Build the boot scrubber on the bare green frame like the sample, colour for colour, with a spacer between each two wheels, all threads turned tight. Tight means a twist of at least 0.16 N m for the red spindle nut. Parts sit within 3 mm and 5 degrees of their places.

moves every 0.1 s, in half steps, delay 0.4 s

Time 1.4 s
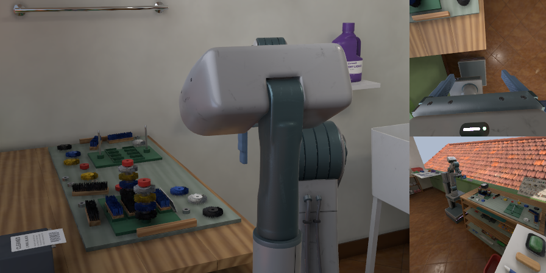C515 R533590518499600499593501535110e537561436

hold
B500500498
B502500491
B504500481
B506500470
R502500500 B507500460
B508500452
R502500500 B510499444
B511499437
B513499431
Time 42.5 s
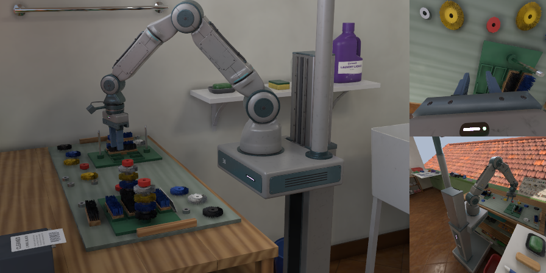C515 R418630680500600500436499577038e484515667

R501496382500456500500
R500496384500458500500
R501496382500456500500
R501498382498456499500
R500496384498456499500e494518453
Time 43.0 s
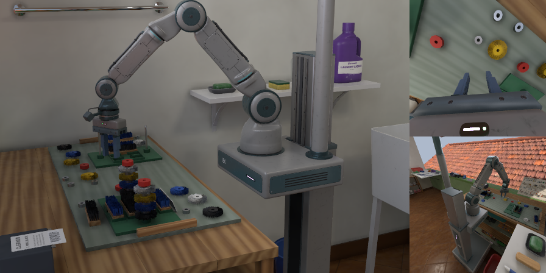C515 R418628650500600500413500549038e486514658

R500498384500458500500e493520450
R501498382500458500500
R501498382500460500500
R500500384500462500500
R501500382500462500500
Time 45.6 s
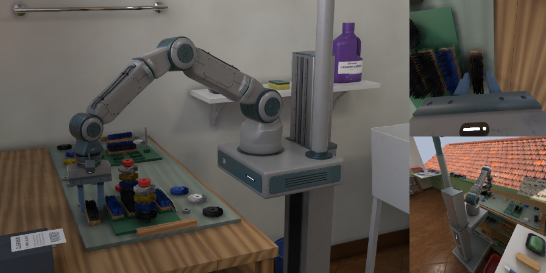C515 R418642571500600500406500465038e476542621

hold
hold
hold
hold
R499472504
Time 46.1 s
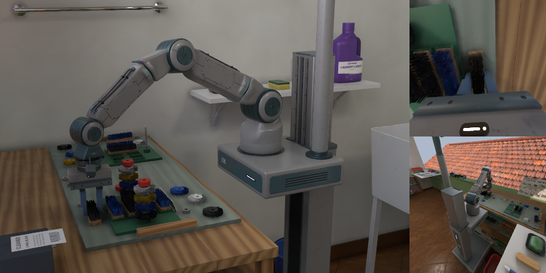C515 R418644571500600500406500465029e476542621

R499440510500502500500
R500414531498514499500
R501412556498526501500
R500426585498534501500
R501446604499536502500
R502466615499538502500
R501480618499540502500
R500488622499542502500
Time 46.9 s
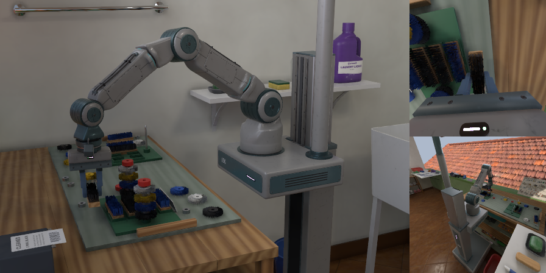C515 R418630577499600499404499473029e480533626

R500496620499542502500
R500500620501544504500
R502502621501544504500e522474533
R502504621501544504500
R502506621501544502500
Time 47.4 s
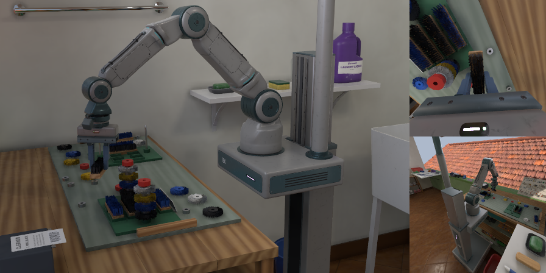C515 R418621605497600499400497507029e487518641

R502510623501544502500
R500510622501544502500
R502512621501544502500
R502512621503544503500
R502514621503542503500
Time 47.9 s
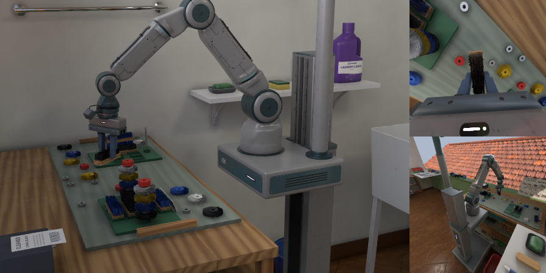C515 R419622635494600501410494543029e492512650

R502514621503542503500
R502516621501540502500
R502518621501538502500
R503522619501534502500
R502524613503530503500
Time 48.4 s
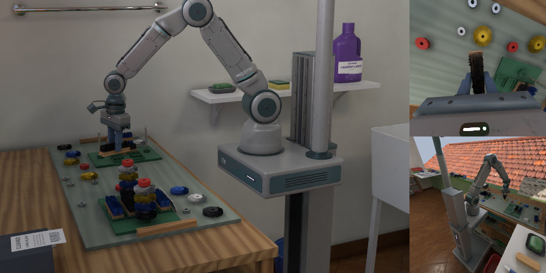C515 R420625665492600505433491574029e492510658

R502526592503520503500
R501526565502510501500
R499522533
R497516510
R496508499
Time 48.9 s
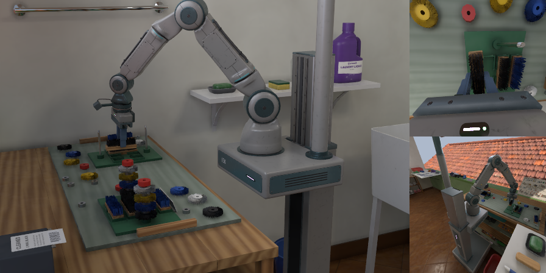C515 R421630695493599509460489591029e487513668

hold
hold
R500500500
hold
hold
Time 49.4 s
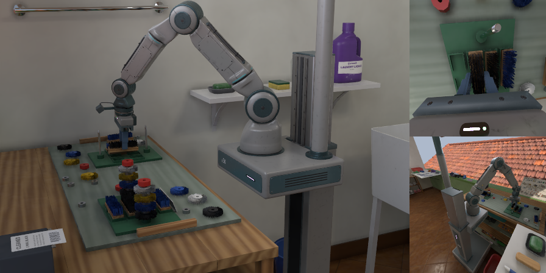C515 R421635703493599510464488592029e483516671

hold
R506512502
R512522501
R510524501
R504514501
R504506501
R506502502
R504502501501500496500
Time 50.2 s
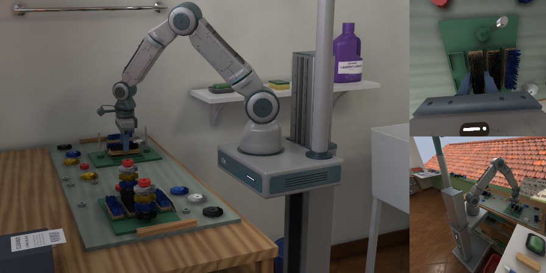C515 R422638704493599510464488592029e482517672

R502504501502500494500
R502504499502500494500
R504504495
R503504497495502496500
R502506499487502494500
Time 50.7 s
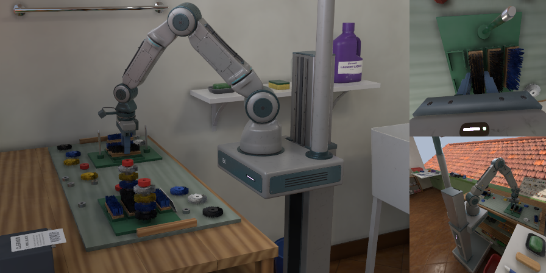C515 R422640704494599511463488592029e482518672

R500508500483500493500
R500506500483500493500
R500504500
R499504502
hold
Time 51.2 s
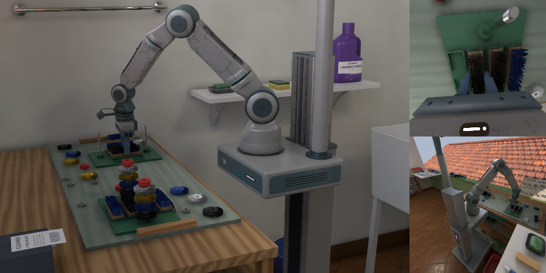C515 R422641703498600506463493593029e480519673

hold
R500502500500500500510
R500502500500500500506
hold
hold
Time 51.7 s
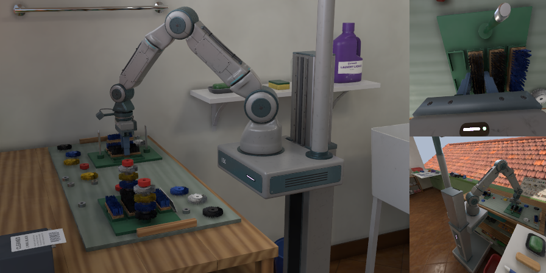C515 R422642703500600500463500593029e479521678

R500500500
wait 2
R500474500
R498450506
R494440536e520482503
R490452568500498500500
R484468595500496500500
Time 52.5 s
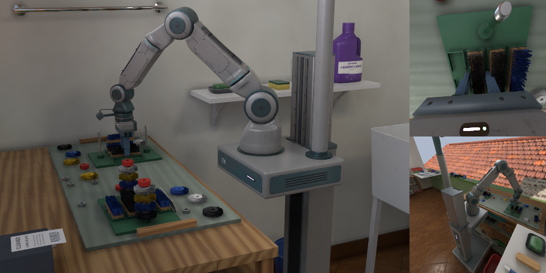C515 R422642703500600500463500593035e479521678

R484480605500494500503
R483486607500494500500
R481490607500494500504
R481492607500494500500
R483494607500494500500
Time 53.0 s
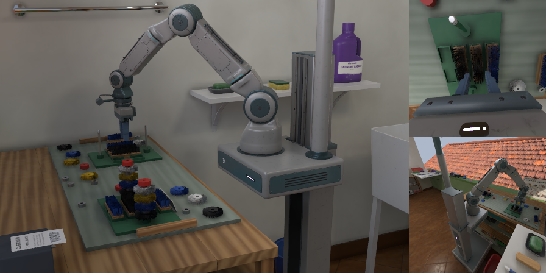C515 R420630717500600500461500592035e482519681

R483496607500494500500
R484498605500494500500
R482502605502494501500
R483506599502494501500
R487516577
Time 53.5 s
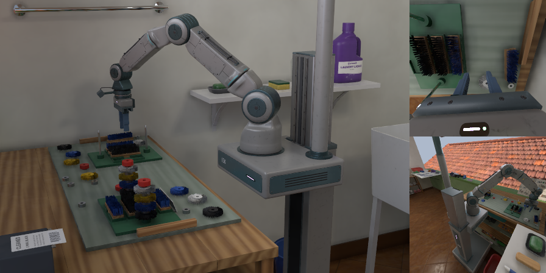C515 R416628744500600499456501590039e478527696

R492520552500498500500
R494518523
R494510507
R496506499
hold
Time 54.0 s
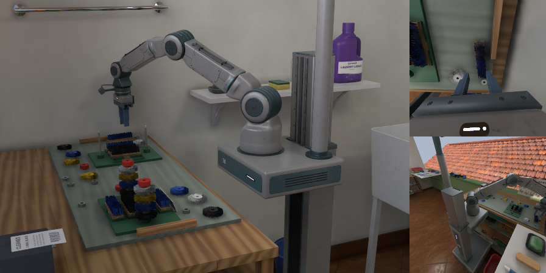C515 R413630768500600500452500588039e475542711

hold
hold
R495526496500498500509
R489552495500496500500
R487566494500496500500
R493556496
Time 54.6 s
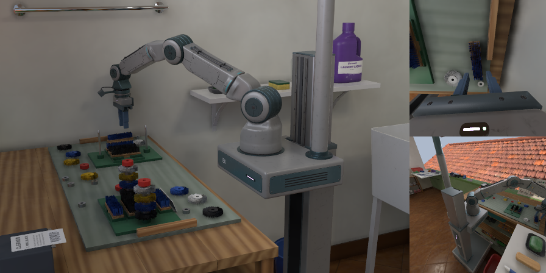C515 R412632770500600500452500588039e474546714

R499534498
hold
hold
R502498501500500500460
R502500501500500500460
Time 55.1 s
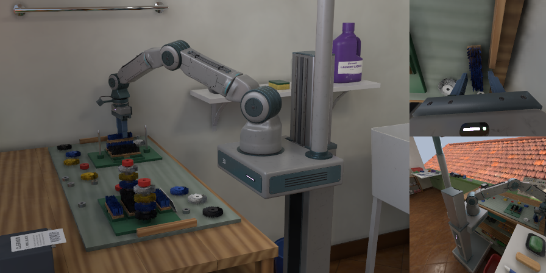C515 R410641769500600500450500587048e471552715

R500500500500500500463
hold
hold
hold
hold
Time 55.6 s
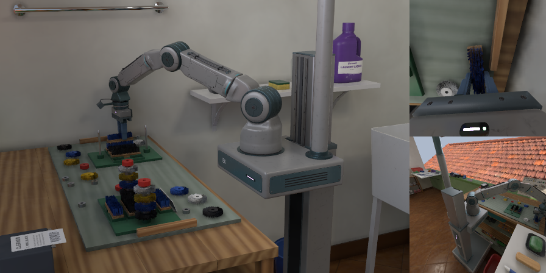C515 R410644769500600500450500587029e471552715

hold
R502476494
R504452485
R509438459501502502500
R515446429501504502500
R519456408503504503500
R521468400503506503500
R524478397503506503500e522430425
R522484396503506503500e522438425
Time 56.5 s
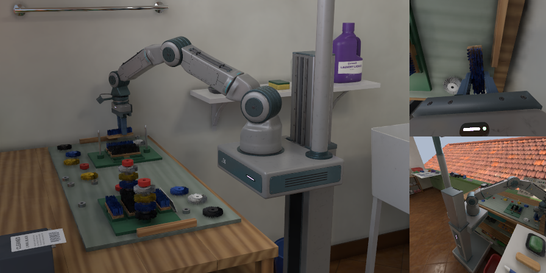C515 R411637765500600500451500587029e473546712

R523488394503506503500
R523490394503506503500
R522494396503506503500
R520496396503506503500
R523498394503506503500
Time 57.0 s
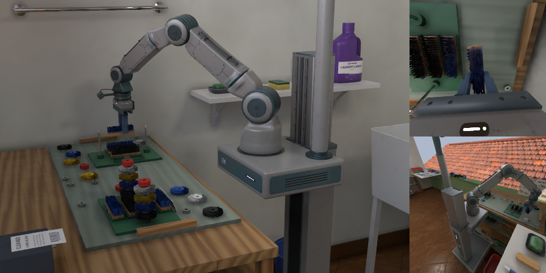C515 R415630741497600504455495589029e479526694

R523500394503506503500
R522508396503506503500
R520518404501504502500
R516528428
R510534455500502500500
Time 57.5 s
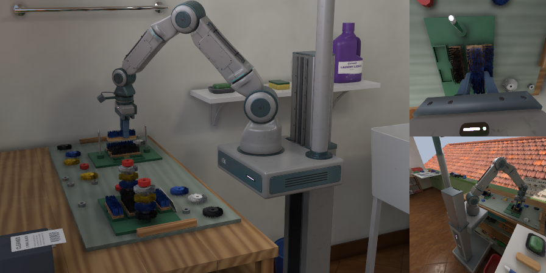C515 R421628714494600507460491591029e485515678

R503528480
R498518493
R496508499
hold
hold
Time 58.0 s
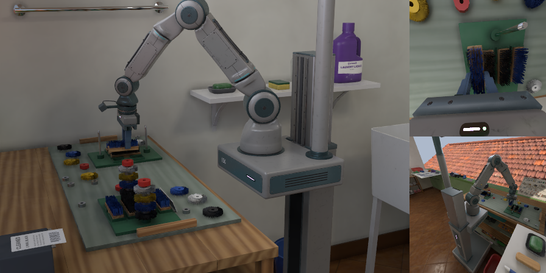C515 R425632695493599509463489592029e488513667

hold
R500500500
hold
hold
R515512506
R528524510
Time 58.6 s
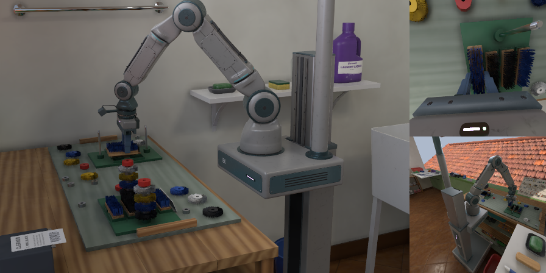C515 R425636693493599509464489593029e486514666

R526524509
R511516505
R506508502
R506504502
R505504504503500497500
R501506502504502495500
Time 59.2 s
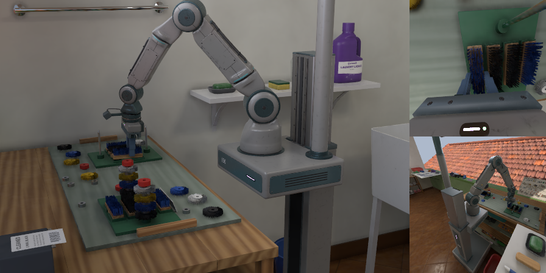C515 R429640694493599509464489593029e486514668

R502504499
R504504495499500498500
R504506495493500496500
R501506498487500494500
R500506500483500493500
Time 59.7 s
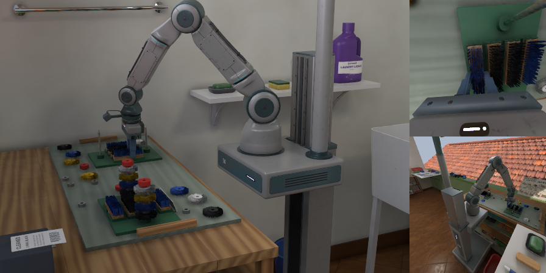C515 R429640695495599511464488593029e485515667

R499506502485500494500
R499506502491500495500
R499504502
R499504502
hold
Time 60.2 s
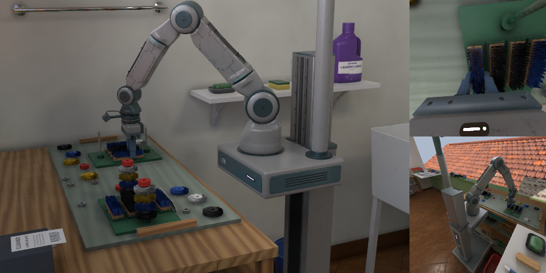C515 R429642694498600502464497593029e484516671

hold
R499504502500500500510
R499504502502500501506
hold
hold
R500500500500500500500
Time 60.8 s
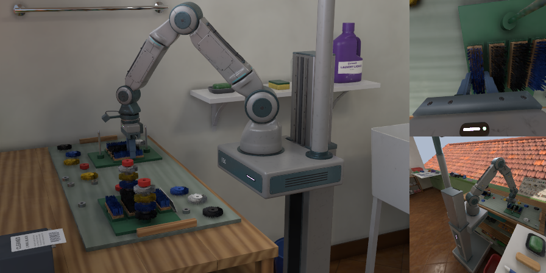C515 R429642694500600499463501593029e483517674

hold
hold
R500472500
R498440499
R491408504499504504500
R483398510498506506511
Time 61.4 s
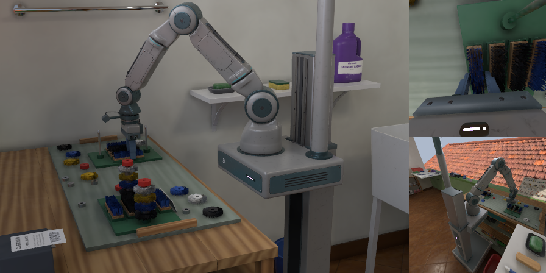C515 R429642695500600500463500593035e482517674

R460402524495508509500
R438416539494510513524
R417442552494510515500
R407466560496512515512
R400484562496512515500
